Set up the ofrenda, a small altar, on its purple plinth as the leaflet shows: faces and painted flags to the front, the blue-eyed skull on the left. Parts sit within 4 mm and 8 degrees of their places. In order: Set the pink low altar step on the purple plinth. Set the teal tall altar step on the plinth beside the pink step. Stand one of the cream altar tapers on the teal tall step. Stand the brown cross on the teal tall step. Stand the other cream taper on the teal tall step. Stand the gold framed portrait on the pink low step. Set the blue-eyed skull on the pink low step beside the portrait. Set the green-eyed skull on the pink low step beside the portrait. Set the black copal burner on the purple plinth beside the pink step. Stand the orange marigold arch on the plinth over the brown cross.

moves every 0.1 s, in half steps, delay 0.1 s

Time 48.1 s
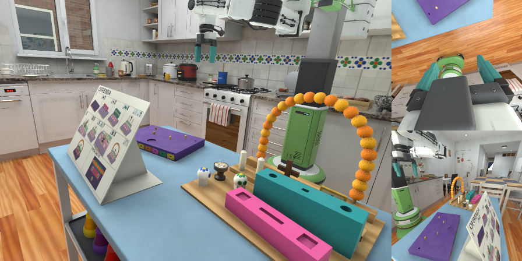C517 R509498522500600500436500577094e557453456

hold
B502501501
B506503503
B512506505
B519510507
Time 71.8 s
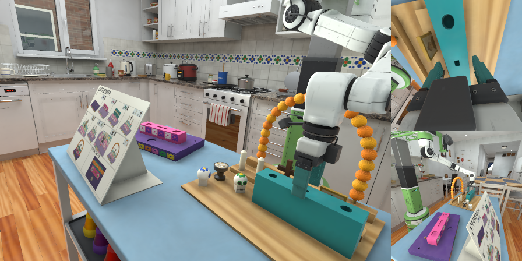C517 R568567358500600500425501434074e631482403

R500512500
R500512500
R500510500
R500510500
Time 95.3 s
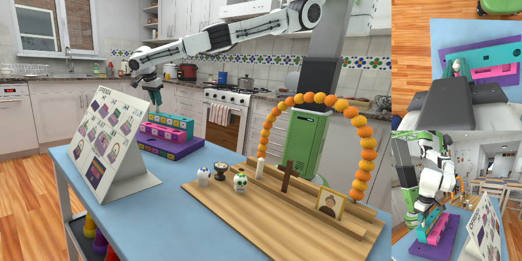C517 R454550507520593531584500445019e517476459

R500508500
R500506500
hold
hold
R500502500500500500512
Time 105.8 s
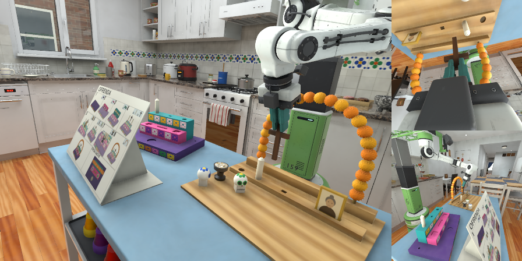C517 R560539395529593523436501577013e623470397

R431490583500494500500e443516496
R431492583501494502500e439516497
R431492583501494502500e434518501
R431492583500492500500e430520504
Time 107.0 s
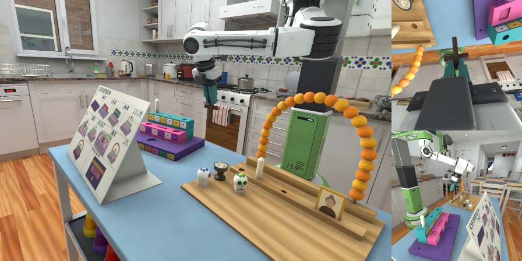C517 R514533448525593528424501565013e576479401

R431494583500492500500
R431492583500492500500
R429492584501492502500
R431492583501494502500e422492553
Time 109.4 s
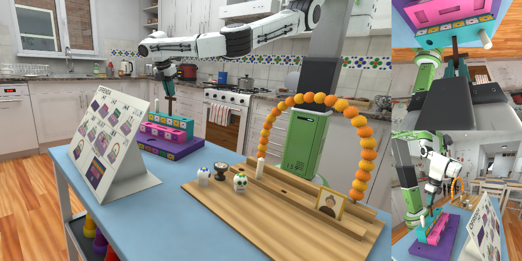C517 R471536495521593531417500555013e530480435

R500508500
R500508500
R500508500
R500508500
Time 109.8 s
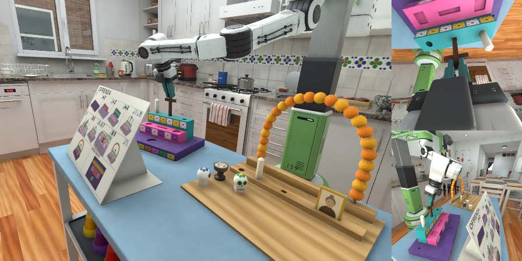C517 R471538495521593531417500555013e530481435

R500510500
R502510501
R502508501
R500506500
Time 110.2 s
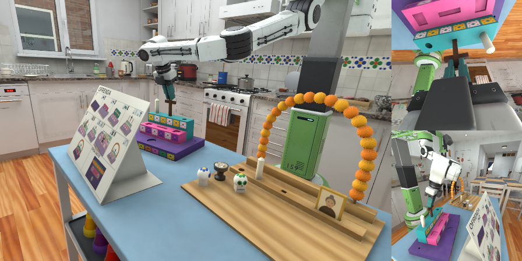C517 R472540495521593531417500555013e530482435

hold
hold
R500500500501500502512
hold
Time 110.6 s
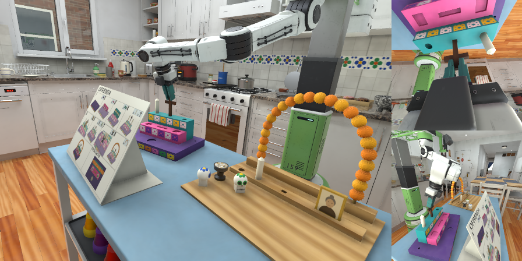C517 R472541495521592531417500555013e530482436

hold
hold
hold
hold
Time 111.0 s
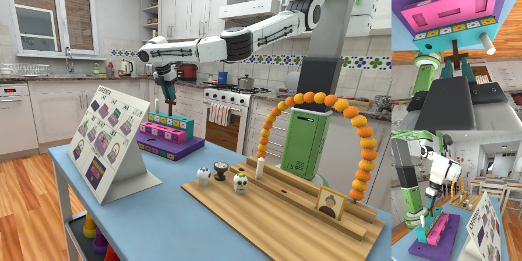C517 R471541495521593532417500555025e531482435

hold
hold
hold
Re495488497
Re492474494
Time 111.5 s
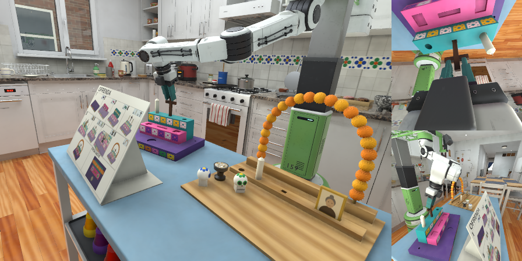C517 R471541495521593532417500555025e531482435

Re489464493
Re491460490
Re489460493
hold
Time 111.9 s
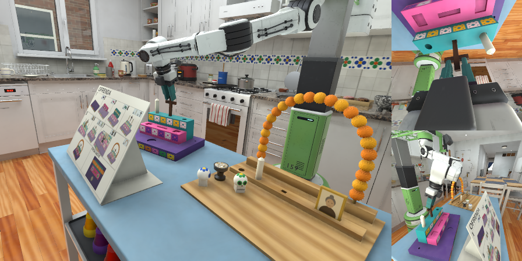C517 R471541495521593532417500555025e529475434

hold
hold
hold
R502484499
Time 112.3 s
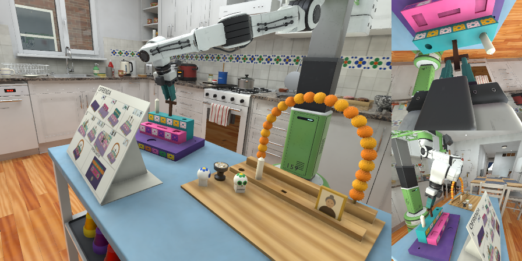C517 R471541495521593532417500555025e528473433

R504464499500500500513
R511446488
R524442474
R543468448e539478442
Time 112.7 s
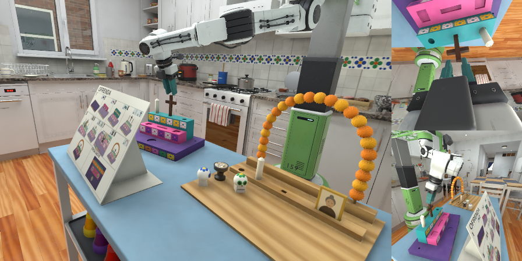C517 R473532494520593532417499555025e529470431

R562502427
R572518418499500498500
R573522417e577508431
R572522418
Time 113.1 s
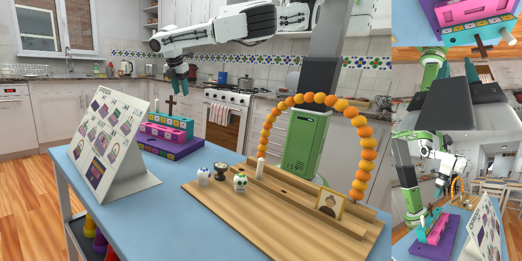C517 R487532479521593532417500555038e541468417

R571522416
R573522417
R573522417e588502453
R572522418e586500460
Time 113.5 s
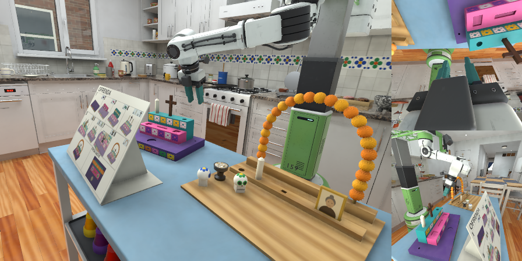C517 R503537461521593532417500555038e560471405

R572522418e586500466
R572522418e589498469
R571522416498500501500
R572522418
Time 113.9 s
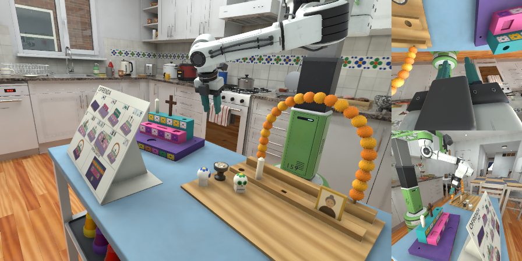C517 R519542444520593531417500555038e580470397

R573522417
R572522418e581492490
R572522418e575490494
R572520418e575494499
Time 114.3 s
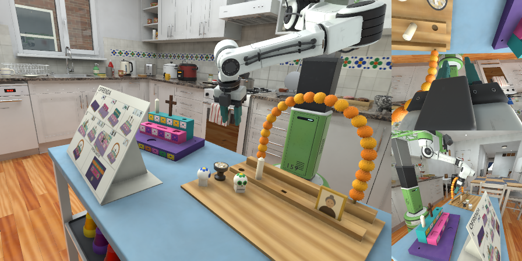C517 R535547426520593531417500555038e599470394

R572522418e570498502
R566520422e559494503
R560520430e549494504
R547528446
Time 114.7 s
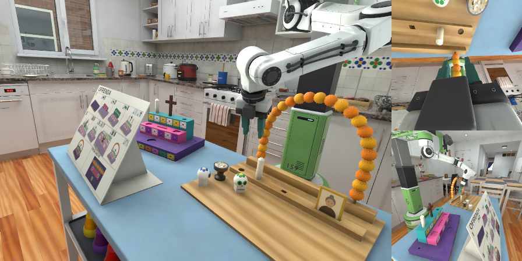C517 R550552409520593531417500555038e614469395

R531536466
R516534483
R507524494
R502512499
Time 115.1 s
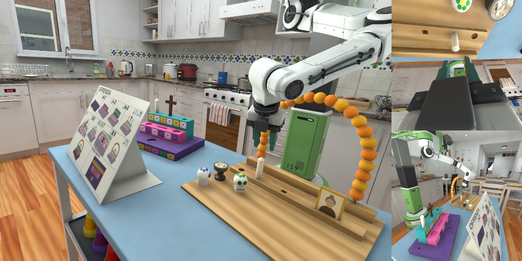C517 R556559403520593531417500555038e619472396

hold
hold
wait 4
R498512499500498500500
R496528499
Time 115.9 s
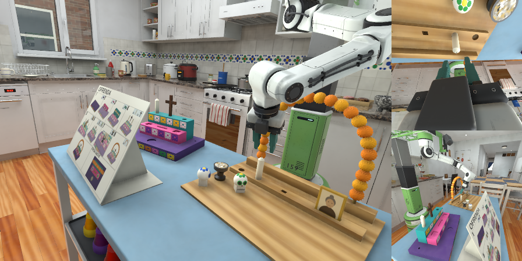C517 R556560403520593531417500555038e619473397

R496540501
R498544501
R498546501e485522505
R500542500
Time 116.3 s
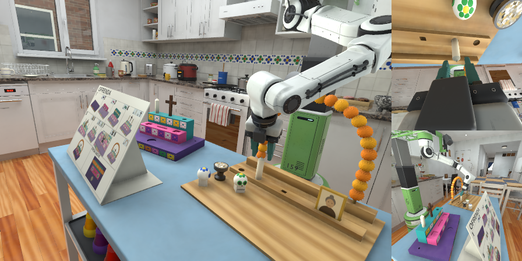C517 R555566403520593531416500554038e617478398

R500534500
R500524500
R500512500
hold
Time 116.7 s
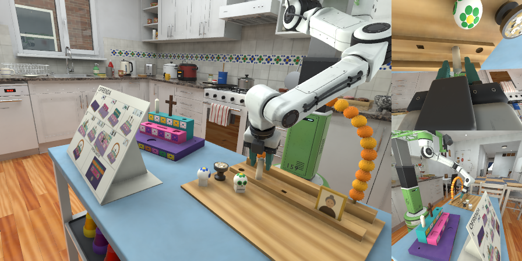C517 R555575403520593531416500554038e615482399

hold
R500500500500500500462
hold
hold
hold
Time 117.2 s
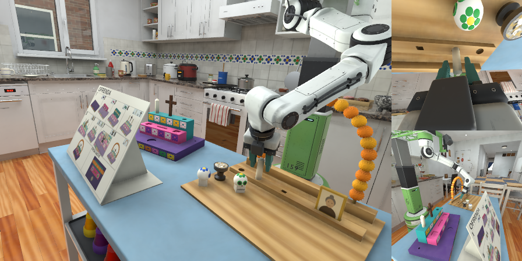C517 R555576403520593531416500554036e615482399

hold
hold
hold
hold
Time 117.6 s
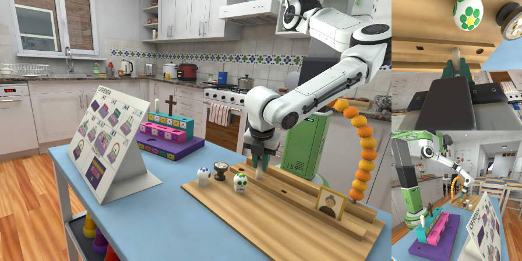C517 R555576403520593531416500554019e615482399

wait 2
R500482500
R499462502
R488444516
R475436535e492466488
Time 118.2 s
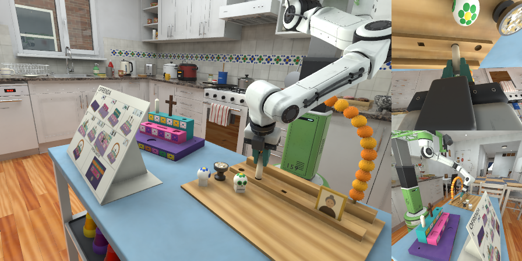C517 R555571403520593531416500554019e616480398

R455446559e472476490
R440464579e452494493
R433474589e441504497
R433474589e437506500
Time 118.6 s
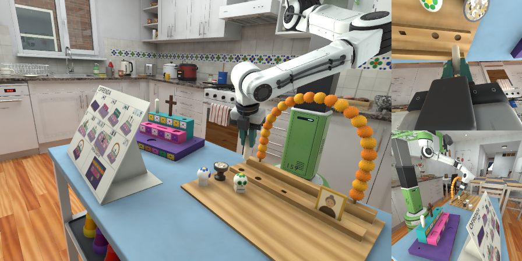C517 R544561416520593531416500555019e610475396

R435472588e434506503
R434472587e426504505
R434474587e421504509
R432474587e417504515
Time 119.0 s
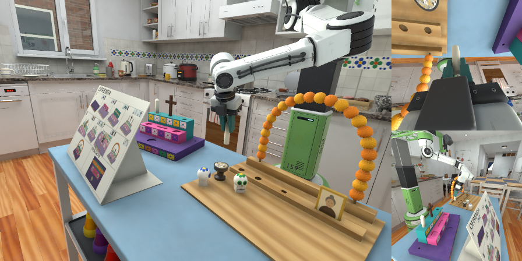C517 R529555435521593531416501555019e596476396

R433474589500500500500e414504519
R433474589e413502524
R435474588e414500528
R434472587e414500534
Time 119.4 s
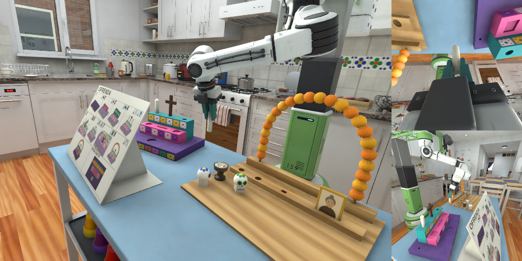C517 R514549454521593531416501555019e577477400

R432474587e412500541
R434474587e413496545
R437474583e420494547
R441478576e430492546
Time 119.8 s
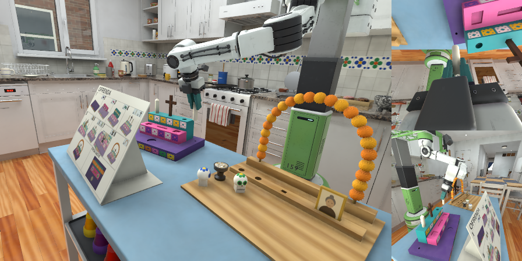C517 R500544472521593531416501555019e557476408

R454494562
R468510545
R482520524
R492520509
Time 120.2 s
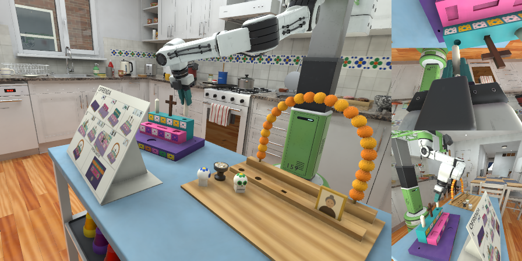C517 R490543484521593531416501555019e544476417

R498514501
hold
hold
hold
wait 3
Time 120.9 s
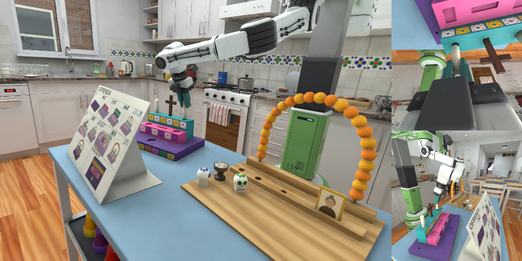C517 R490546484521593531416501555019e544478418

R500500500
R500502500
R500506500
R500508500
R500508500
R500508500
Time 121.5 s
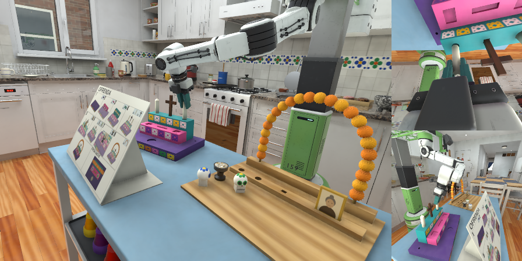C517 R490547484521593531416501555019e544479419

R500510500
R500510500
R500508500
R500508500
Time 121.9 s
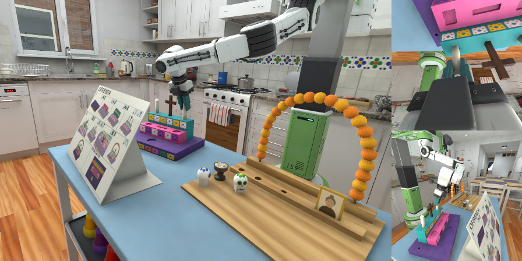C517 R490549484521593531416501555019e544480419

R500508500
R500508500
R500506500
hold
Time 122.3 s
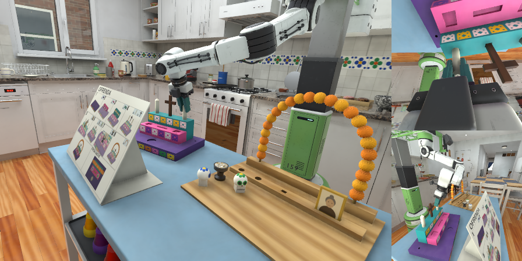C517 R489551484521593531416501555019e544481420

hold
hold
R501500502500500500512
hold
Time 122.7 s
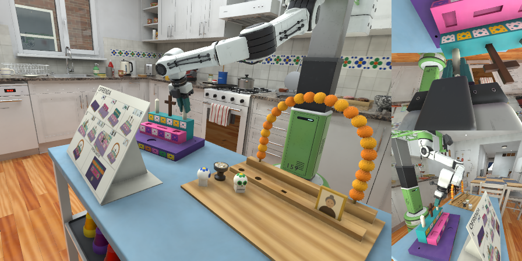C517 R489552484521593531416501555019e544481420

hold
R502500499
hold
R500500500
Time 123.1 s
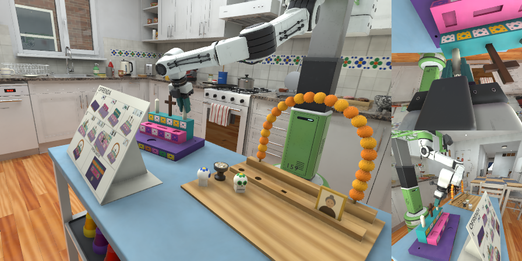C517 R490552484521593531416501555026e544481420

hold
hold
hold
hold
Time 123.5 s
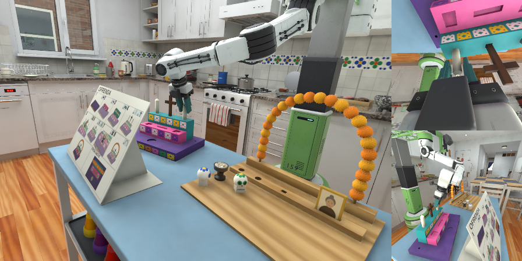C517 R490552484521593531416501555031e544481420

hold
hold
R500484500e498486494
R502464499500500500540e497476490
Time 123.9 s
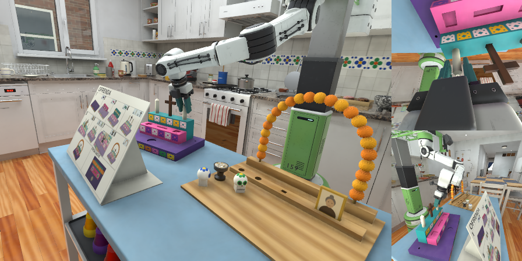C517 R490552484521593531416501555031e544481420

R502442499500500500540e497468489
R503430495500500500540e501462483
R511438467498500501540
R520458435495502504540
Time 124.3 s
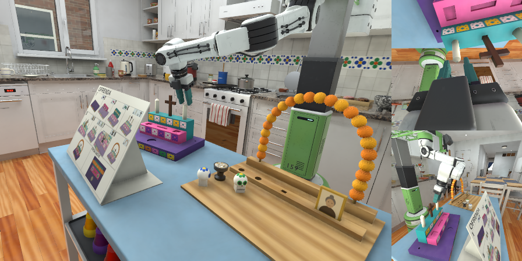C517 R490541483520593531416500554038e544475417

R526484411492504507500
R529506402490504509500
R532516397488506510500e565482453
R533516394484506511500e565478458
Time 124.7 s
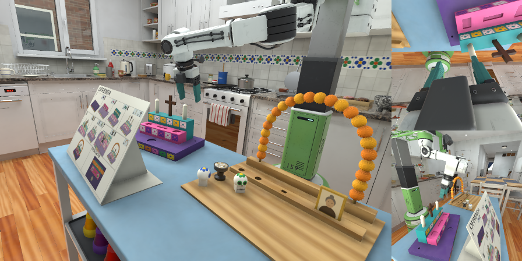C517 R495536466517595525417500556074e555470407

R533516394483506513500e570480460
R536516395483506513500e573482464
R540516398484506511500e574482467
R543514399484508511500e577482471
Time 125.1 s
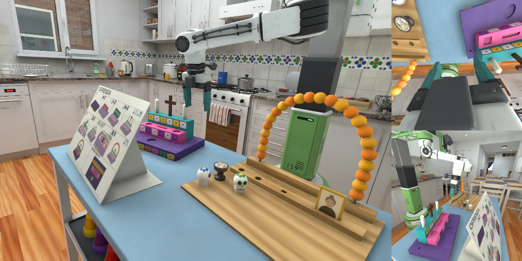C517 R503540444508599513420499560078e570466399

R548514402486508510500e579486476
R553514405488506508500e582486480
R558516408491506505500e581488484
R562516413496506501500e578494489
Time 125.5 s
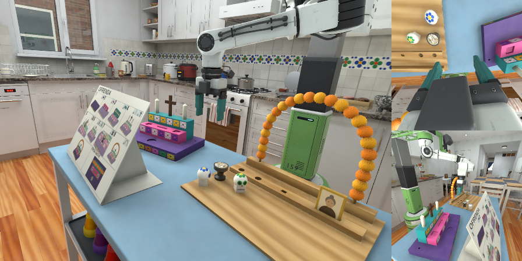C517 R514543423502600503423499564078e588463394

R567514417501506496500e575500494
R570514421506506492500e566496497
R576514425507506489500
R581514428509506489500
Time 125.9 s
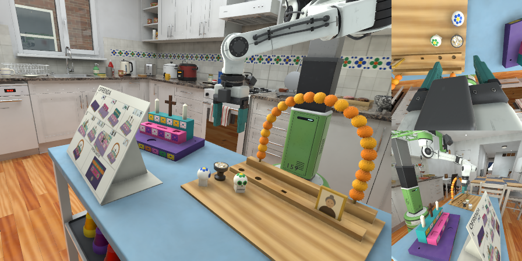C517 R529547405504600503426501568078e604462393

R582514432509506489500
R584514433511506486500e543498504
R587514436511508486500e537494504
R590514438511506486500
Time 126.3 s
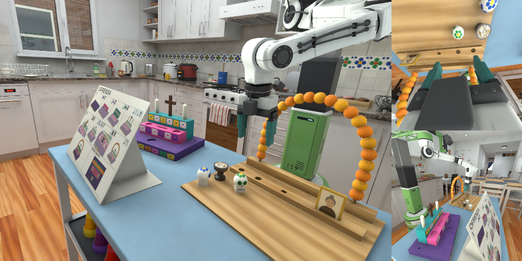C517 R547550390513599510430501571078e616462394

R590514440511506486500
R589512440511506488500
R588512438509506489500e520502504
R589514440509504489500e516498504
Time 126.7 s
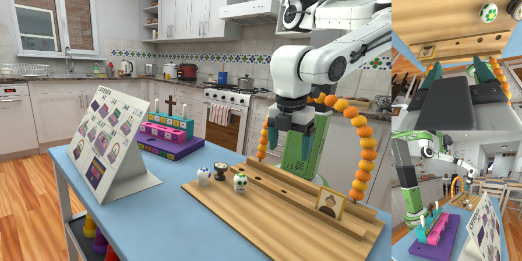C517 R566553377522596518434501575078e623463395

R581512444508504491500
R574514449504504493500
R557522460503502495500
R536532475
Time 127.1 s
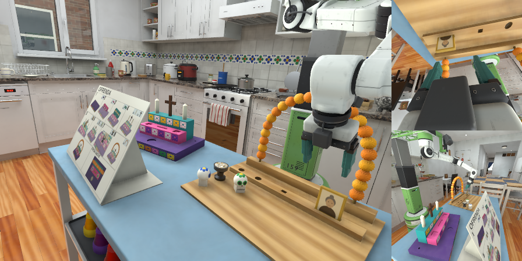C517 R584556365529593523436501577078e626464396

R517530487
R507522496499500498500
R502512499
hold
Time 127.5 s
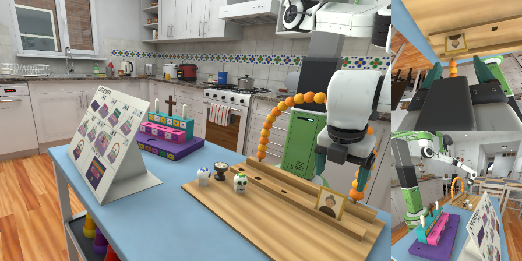C517 R590562362530592524436501577078e626469397

hold
hold
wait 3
R496516501
R494534500
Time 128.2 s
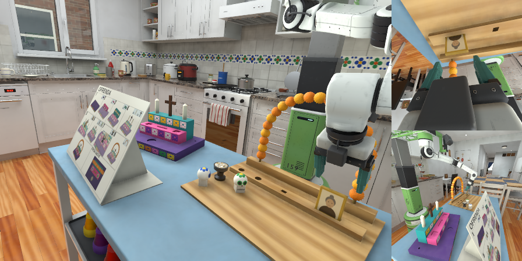C517 R590563362530592524436501577078e625469397

R496546499e478524502
R498546501
R500540500
R500532500
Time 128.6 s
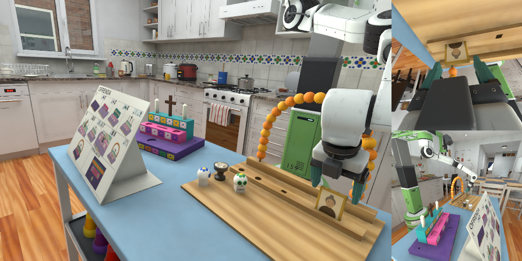C517 R589571362530592524436501577078e621474397

R500516500498500501500
hold
hold
R500498500500500500460
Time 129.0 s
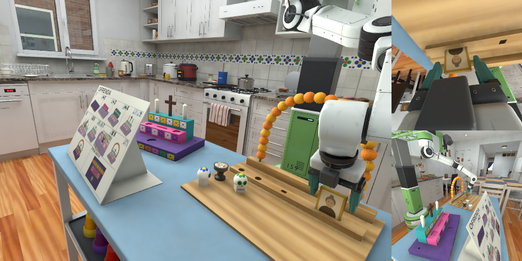C517 R589576362530593523436501577078e620477398

R500498500500500500460
R500498500500500500460
hold
R500500500500500500460
R500500500500500500460
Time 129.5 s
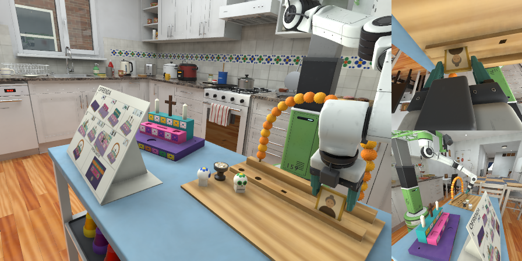C517 R589576362530592523436501577063e620477398

R500500500500500500460
R501500502500500500490
R501500502500500500490
R500500500500500500490
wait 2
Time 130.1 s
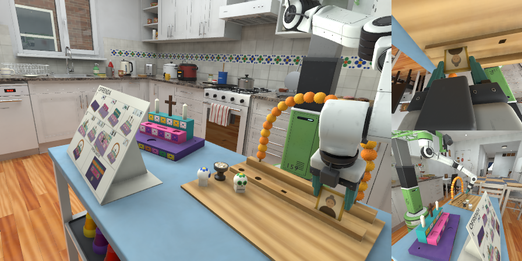C517 R589576362530592524436501577059e620477398

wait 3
R500484500
R497466503
R486448515
R470444532500498500500
